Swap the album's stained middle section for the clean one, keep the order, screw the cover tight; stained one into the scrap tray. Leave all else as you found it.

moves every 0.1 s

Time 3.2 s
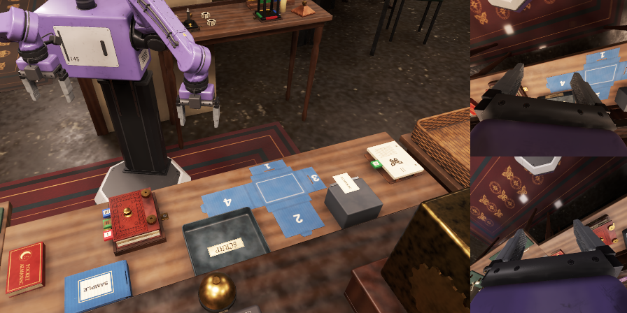C544 R372649462500600500600500492093e294612490 L477671461500600500600500491094e425574511

R500501500 L500501500
B500500503
B501500510
B501500521
B502500532
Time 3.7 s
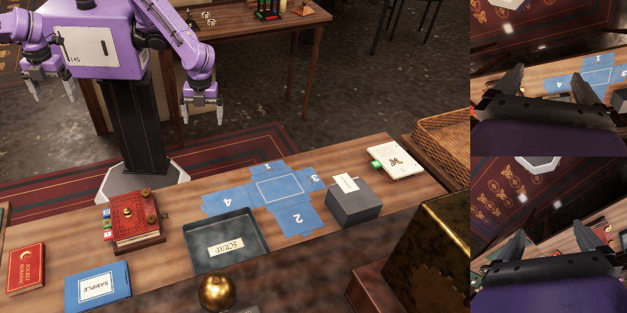C544 R375649461500600500600500495093e296612488 L481671464500600500600500495094e426574512

L502502501 B502500543
R502501501 B503500552
B503500560
L501501501 B504500567
B504500573
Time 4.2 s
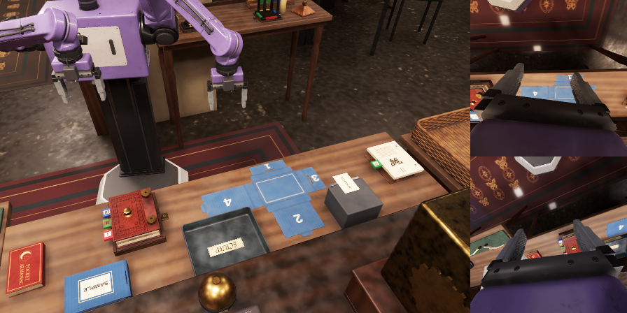C544 R398649462500600500599500516093e313612472 L501671487500600500599500516094e436574521

R501501500 B505500578
L500501501 B505500581
L500501501 B505500583
L500501501 B505500584
B505500583
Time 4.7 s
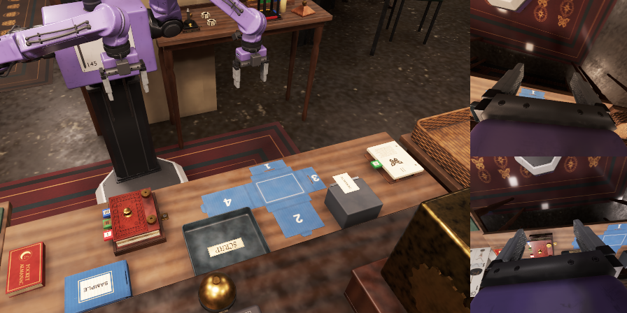C544 R428649470500600500590500544093e344612456 L519671524500600500590500544094e448574538

B505500581
B504500577
B504500572
B504500566
B504500558
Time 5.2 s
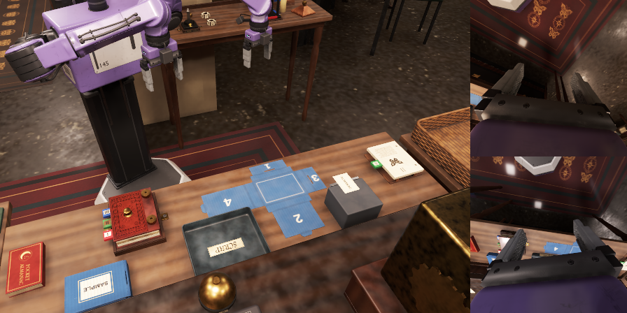C544 R452649485500600500575500566093e375612449 L526671561500600500575500566094e453574555

B503500549
R499501499 L499501499 B502500540
L499500499 B502500530
L499500499 B501500519
L500500498 B501500508
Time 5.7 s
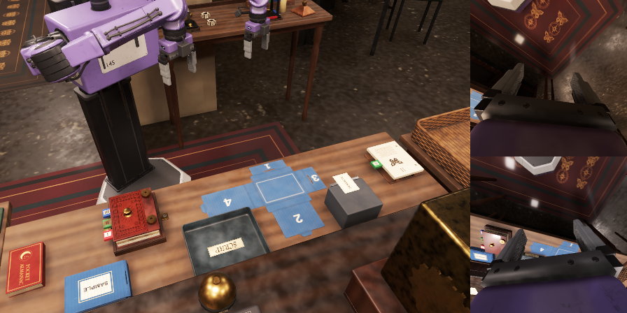C544 R461649493500600500567500574093e391612449 L526671577500600500567500574094e454574565

R498501499 L500501497 B507500501
R498501499 B519500499
B533500499
B546500500
B556500501
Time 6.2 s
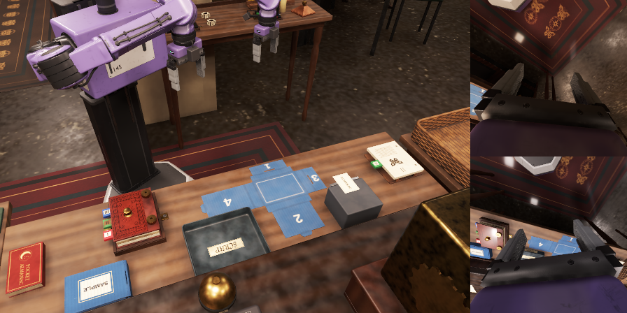C544 R471649483500600500567500574093e400612440 L536671566500600500567500574094e463574556

B562500501
B563500500
B561500500
B555500500
B546500500
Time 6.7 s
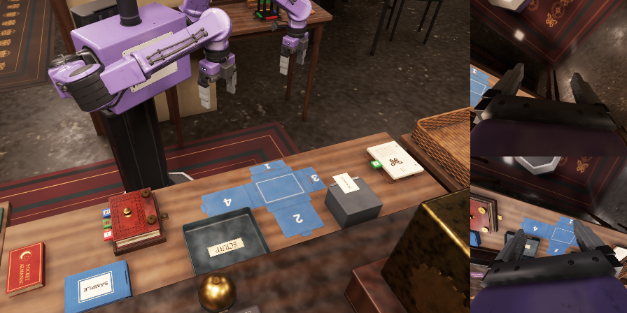C544 R495649461500600500567500574093e423612419 L560671544500600500567500574094e486574535

B533500499
B518500500
B506500497
B501500489
B501500476
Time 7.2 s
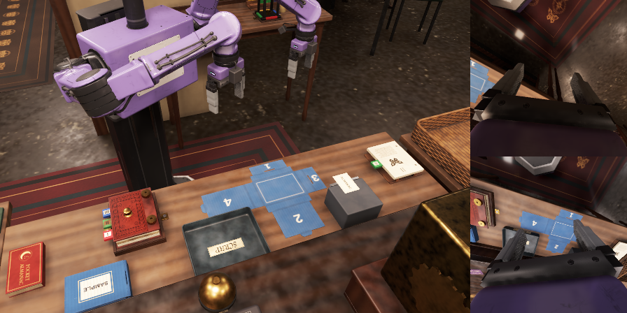C544 R498648456500600500568500573093e429612413 L565671538500600500569500573094e493574528

B503500463
R501503496 L501502496 B505500451
R500502496 B507500442
B508500434
L499500500 B508500428
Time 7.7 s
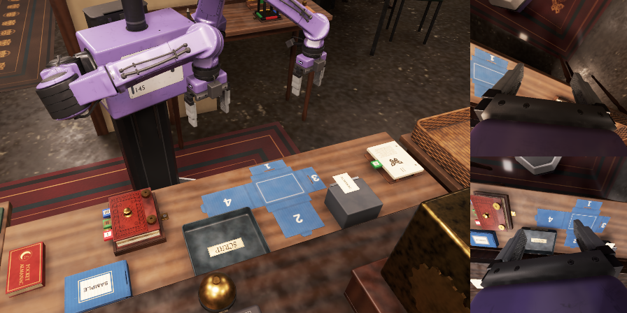C544 R485649439500600500581500558093e411612410 L567671506500600500582500558094e494574513

B509500423
B509500420
L499501499 B509500418
R499501500 L499501499 B509500418
B509500422
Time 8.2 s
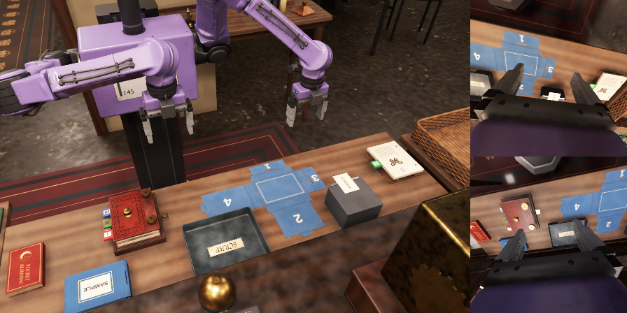C544 R460649420500600500595500532093e381612414 L558671461500600500595500532094e490574488

B508500427
B507500433
L501501501 B507500442
B506500452
R501501501 L501501501 B505500463
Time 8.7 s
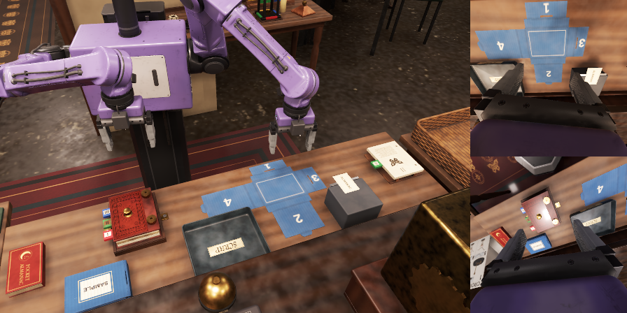C544 R439649411500600500599500511093e359612422 L543671430500600500599500511094e482574470

B503500475
R502501501 L501501502 B501500488
L502501503
hold
L501501501
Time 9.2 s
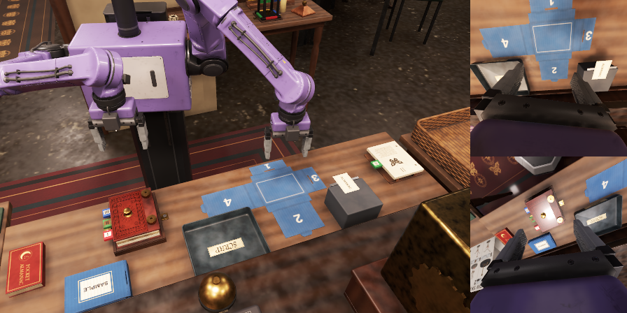C544 R436649410500600500600500508093e355612425 L541671426500600500600500508094e480574467

hold
hold
hold
hold
R500503501500506500500
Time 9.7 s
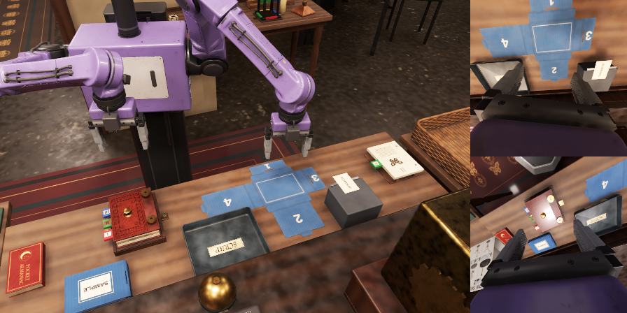C544 R436649410500600500600500508093e355612425 L541671426500600500600500508094e481574467

R500506500500513500495
R501510500500523500500
R501513501500532500495
R502515501500541500500
R502518501500547500496
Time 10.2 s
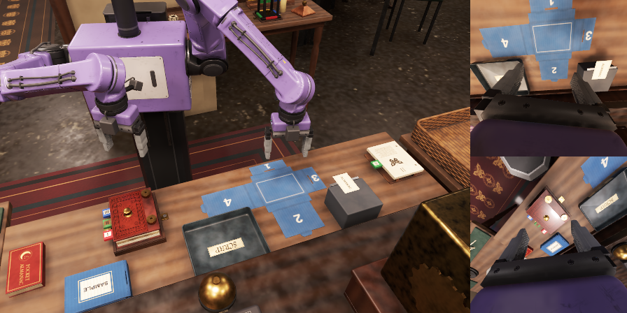C544 R436653410500600500596500471080e355615424 L541671426500600500600500508094e481574467

R502519501500550500500
R502520501500551500496e502521494
R502519502500552500500
R503519502500552500496
R503519502500552500500
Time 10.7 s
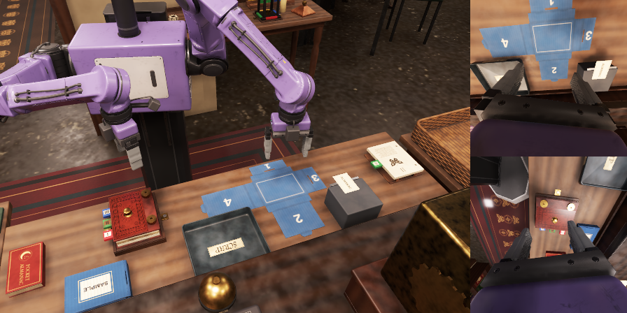C544 R437660411500600500555500416072e356623422 L541671426500600500600500508094e481574467

R503520501500552500496
R502520501500552500500
R502520501500552500496e503524497
R502519502500552500500
R502519502500552500496
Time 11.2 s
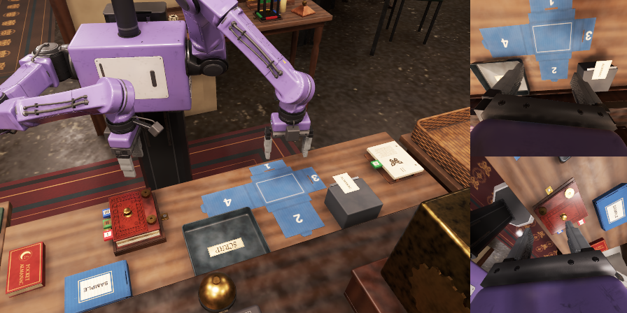C544 R438667411500600500488500401060e357632420 L541671426500600500600500508094e481574467

R502520502500552500500
R502520501500552500496
R502520501500552500500
R502519501500552500496
R503519501500552500500e505527502
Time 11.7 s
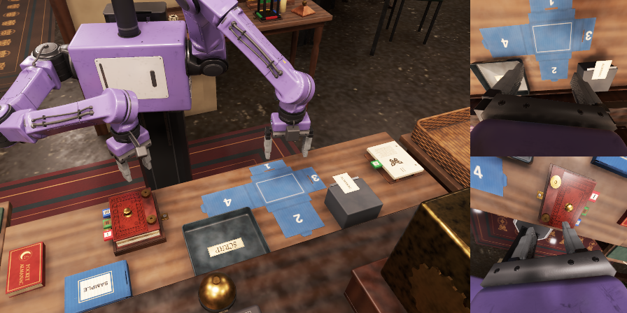C544 R439674411500600500426500432052e358641420 L541671426500600500600500508094e481574467

R502520502500552500496
R503520502500552500500
R502520502500552500496
R502519501500552500500
R502519501500551501497
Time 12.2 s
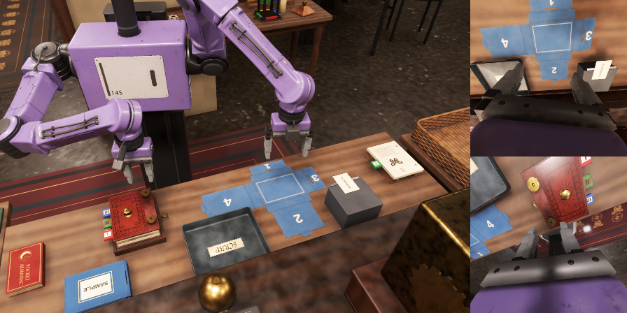C544 R440682412501600500400501497041e360652422 L541671426500600500600500508094e481573467

R502518501500548501500
R502517501500544500500
R502514501500535500500
R501511501500526500500
R500506501500516500500
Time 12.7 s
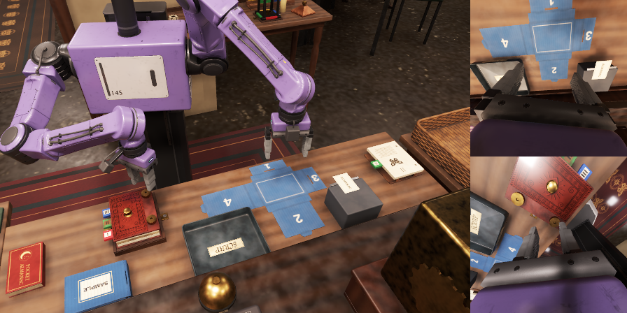C544 R441687412500600500411500546041e362660424 L541671426500600500600500508094e481573467

hold
R500502500
hold
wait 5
R500502501
hold
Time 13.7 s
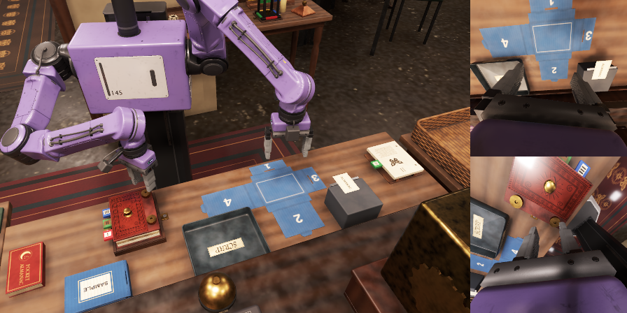C544 R441687412500600500414500550041e362661424 L541671426500600500600500508094e481573467

hold
R500501500
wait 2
R499506502500503500497
R498512504500506500500
R496521507500512500500
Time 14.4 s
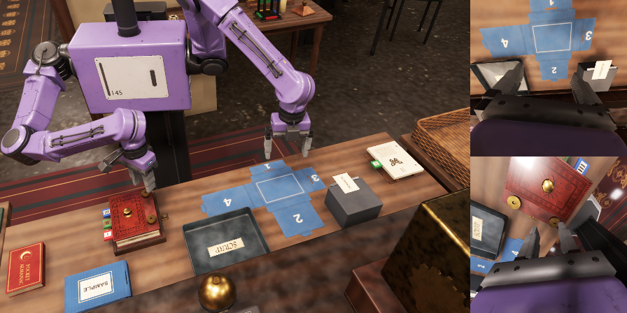C544 R441689413500600500415500553038e362662424 L541671426500600500600500508094e481573467

R495528509500516500500
R494532509500518500500
R495531508500517500500
R497526505500514500500
R499521503500511501500
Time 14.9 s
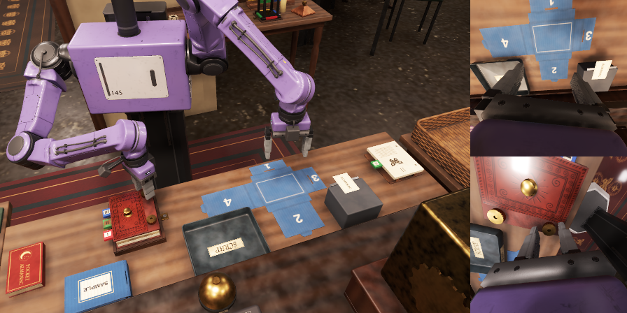C544 R439700416500600500429500570038e360671429 L541671426500600500600500508094e481573467

R500514501500507501500
R500508501500504500500
hold
R500502500500501500461
hold
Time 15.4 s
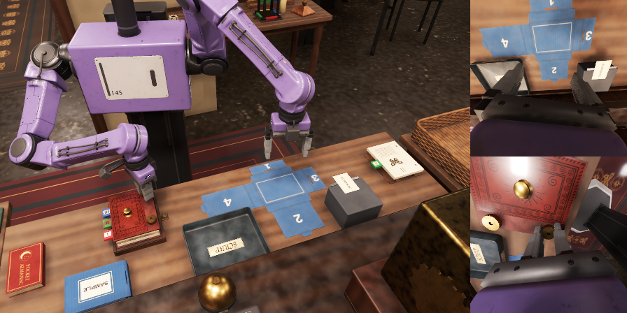C544 R439703416500600500433500574024e359673430 L541671426500600500600500508094e481573467

R500501500
R500501500500500500500
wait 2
R500501500500477500500e499495496
R500501500500454500500
R500501500500435500500
R500501500500428500500
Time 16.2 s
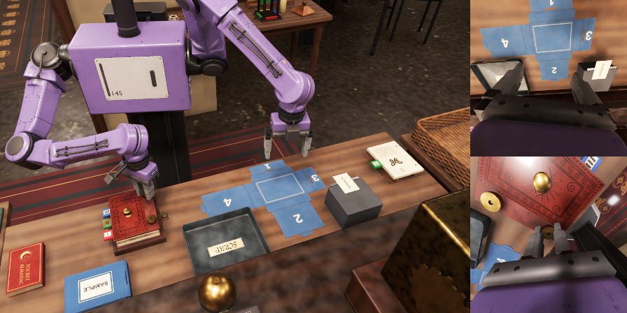C544 R439703416500600500407500536024e359671428 L540671426500600500600500508094e481574467

R500501500500426500500
R500501500500425500500e494476490
R500501500500424500500
R500501500500424500500
R500501499500424500500
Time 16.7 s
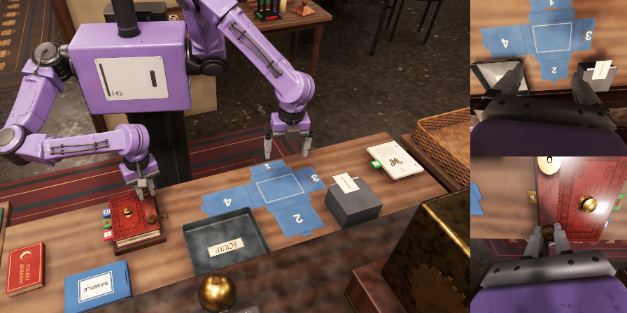C544 R439703416500600500420500440024e356662425 L540671426500600500600500508094e481574467

R500501499500424500500e496476493
R500501499500424500500
R500500500500424500500
R500500500500425500500
R500500500500425500500e497478496
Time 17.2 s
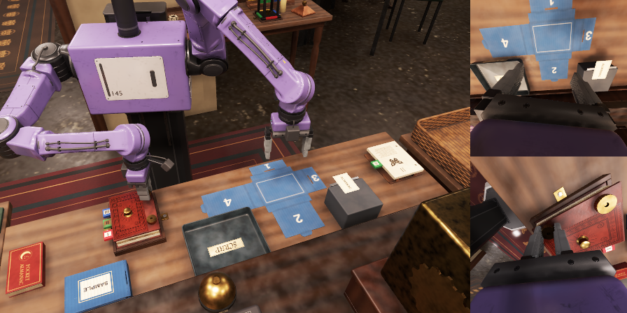C544 R439703416500600500510500401024e355652422 L540671426500600500600500508094e481574467

R500500500500425500500
R500500500500424500500
R500500500500424500500
R500500500500428500500e499480498
R500500500500447500500 Le499501502
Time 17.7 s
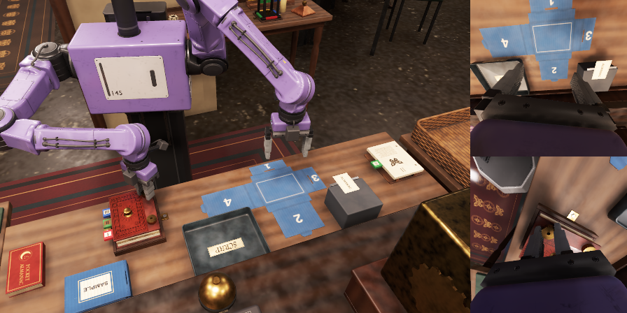C544 R439703416500600500589500455024e355644421 L541671426500600500600500508094e481574467

R500500500500469500500
hold
hold
hold
hold
R500501500500504500512
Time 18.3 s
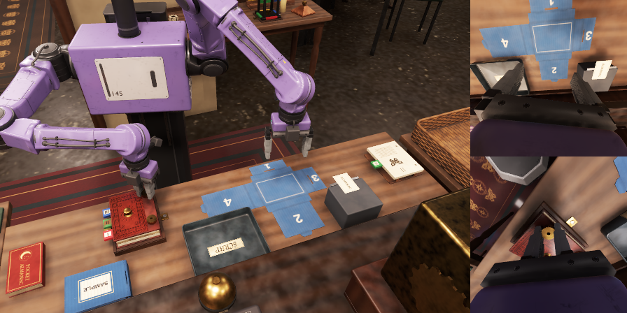C544 R439703416500600500596500472023e355643421 L541671426500600500600500508094e481574467

R500501500500510500500
R500501500500530500500
R499501500500550500500
R499501500500566500500
R499501500500573500500
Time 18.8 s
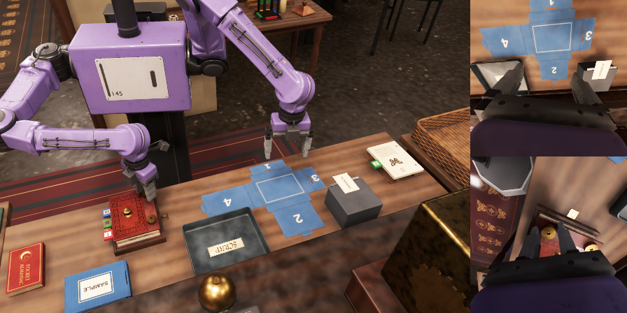C544 R439703416500600500576500434036e355646421 L541671426500600500600500508094e481574467

R500501500500576500500
R500501500500577500500e501522504
R500502500500577500500
R500501500499577500500
R500502500499577500500
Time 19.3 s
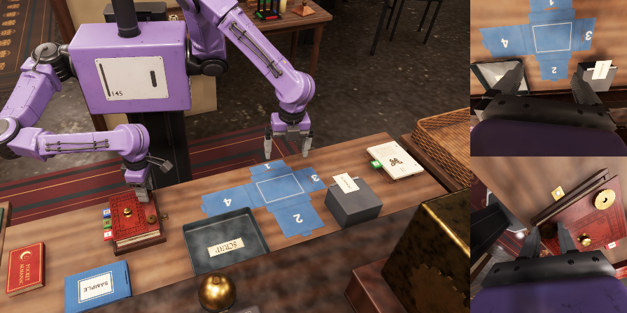C544 R439703416500600500482500402036e355654422 L541671426500600500600500508094e481574467

R500501500500577500500
R500501501500578500500e504524507
R500501500500578500500
R500501501500577500500
R500501500500577500500
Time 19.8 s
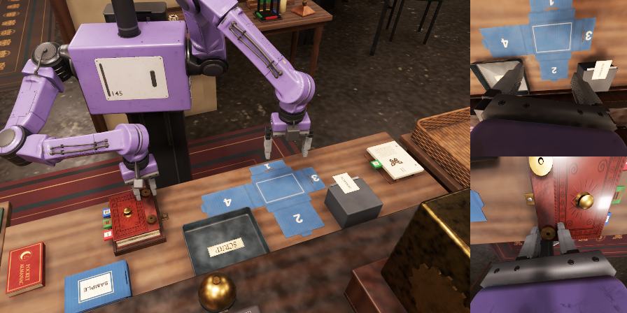C544 R439702416500600500406500466036e357663425 L541671426500600500600500508094e481574467

R500501500500577500500
R500501500500577500500
R500502500500577500500e509522510
R500502501500577500500
R500502501500577501500
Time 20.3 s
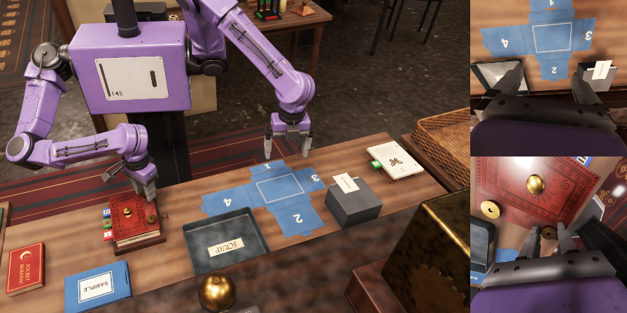C544 R439703416501600500423500564036e359672429 L541671426500600500600500508094e481574467

R500501500500577501500e507512507
R500501500500577500500e505506504
R500501500500577500500e502502501
R500501500500577500500e501501500
R500501500500577500500
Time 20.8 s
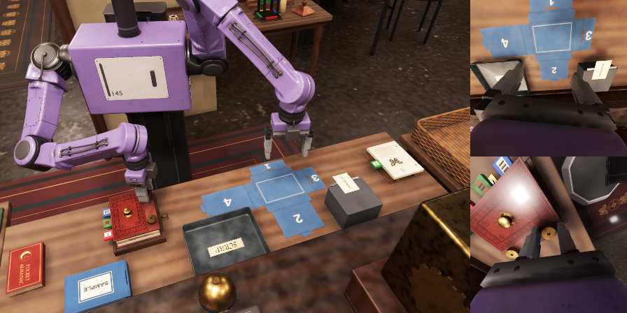C544 R439703416500600500517500599036e361676431 L541671426500600500600500508094e481574467

R500501500500577500500
R500501500500573500500
R500501501500550500500
R500501500500521500464
R500501500500483500500
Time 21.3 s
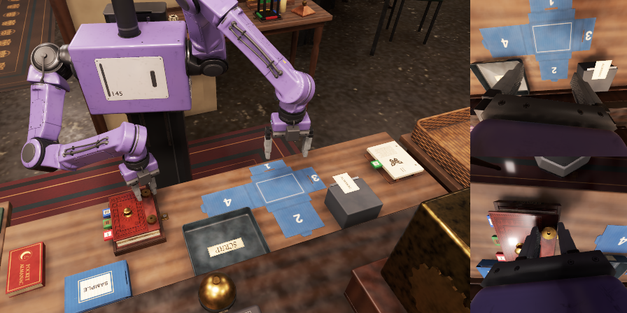C544 R439702416500600500584500554024e363680434 L541671426500600500600500508094e481574467

R500501500500454500500
R499501500500435500500
R499501500500427500500
R499501500500424500500
R500501500500423500500
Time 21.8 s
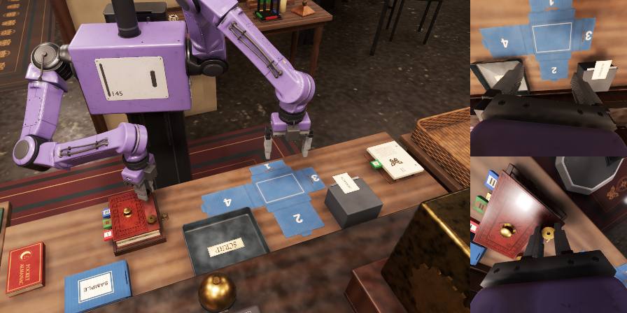C544 R439702416500600500523500597024e360675430 L541671426500600500600500508094e481574467

R500501500500423500500
R500501500500422500500
R500501500499423500500
R500501500499423500500
R500501499499423500500
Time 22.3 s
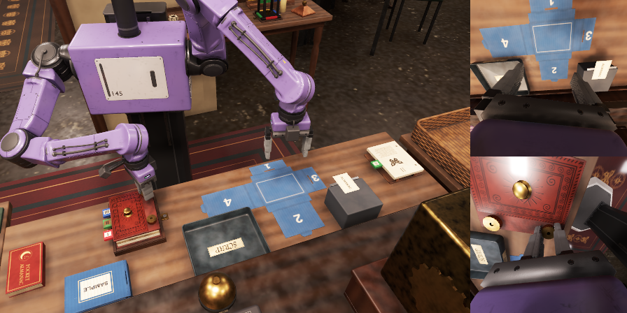C544 R439702416500600500427500568024e357666426 L540671426500600500600500508094e481574467

R499501499499423500500e496474491
R499501499499423500500
R500501499499423500500
R500501499499423500500
R500501499499423500500e499476494
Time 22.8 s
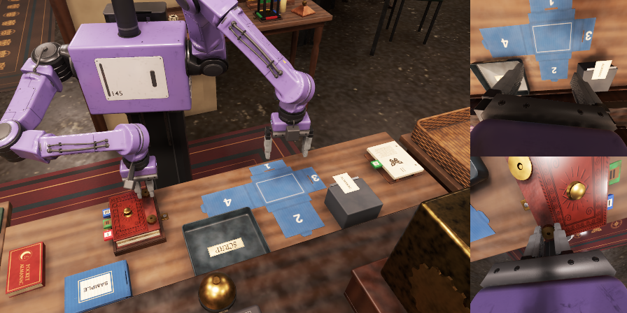C544 R439702416500600500404500471024e355656423 L540671426500600500600500508094e481574467

R500501499499423500500
R500501499499423500500
R500501499499423500500
R500501499499422500500e499479497
R500501500500422500500
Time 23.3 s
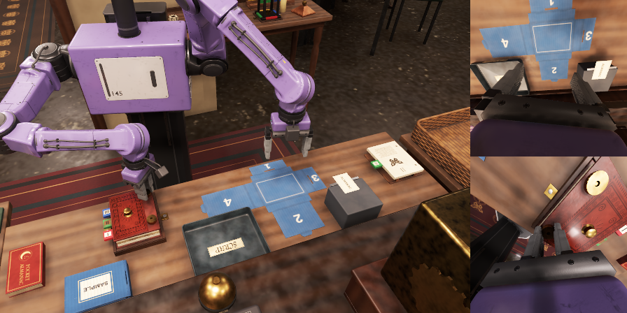C544 R439702416500600500477500403024e355647421 L540671426500600500600500508094e481574467

R500501500500423500500
R500501500500423500500
R500501500500423500500
R500501500500423500500
R500501500500426500500e501483499
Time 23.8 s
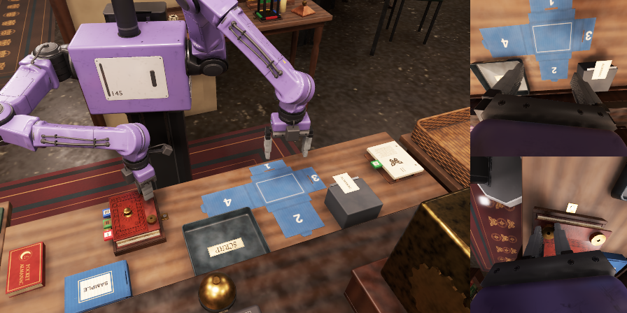C544 R439702416500600500572500431024e355639420 L541671426500600500600500508094e481574467

R500501500500446500500
R500501500500468500500
hold
hold
hold
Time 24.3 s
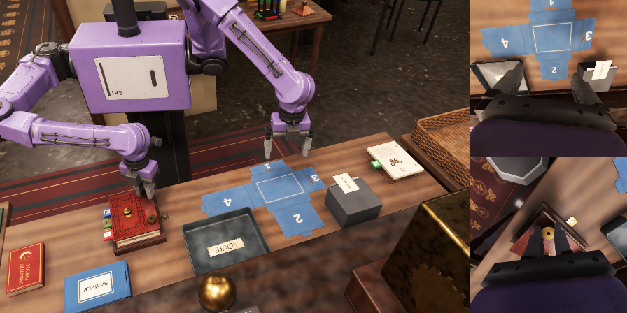C544 R439702416500600500596500472024e356636420 L541671426500600500600500508094e481574467

hold
R500501500500504500512
R500501500500511500500
R500501500500530500500
R500501500500550500500
